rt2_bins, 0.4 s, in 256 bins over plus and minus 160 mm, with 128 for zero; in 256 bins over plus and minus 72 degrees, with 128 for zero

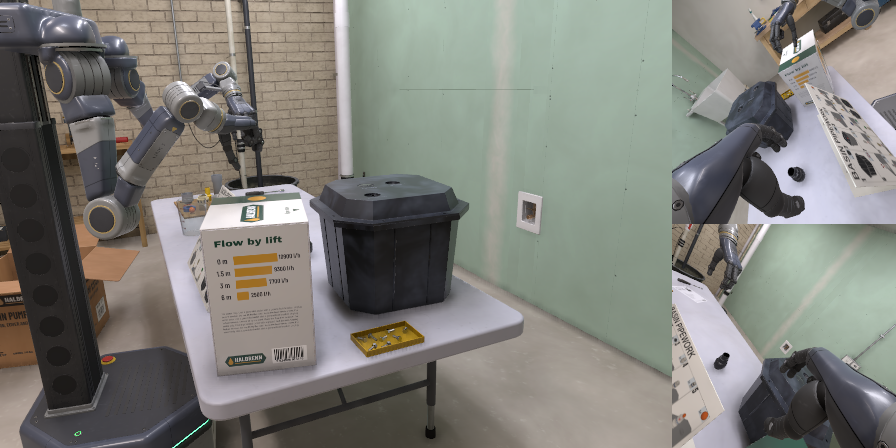R 420 -138 935, 30 29 -91, 66 63 42, 67, tips 15 6 125, 24 88 125, 7 87 125, -10 40 66, -21 39 59. L 422 321 934, 0 0 -100, -38 92 0, 74, tips 15 -3 124, 23 -91 125, 7 -92 125, -10 -40 66, -22 -39 60. Base. Camera 371 -1388 1107, 20 94 -28, 97 -22 -4

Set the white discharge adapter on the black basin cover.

0 128 128 128 128 128 128 77 128 128 128 128 128 128 128 128 128 128 128 128 128 128 128 128 128 128 128 128 128 58 128 128 128 128 128 128 128 128 128 128 128 128 128 128 128 130 139 127
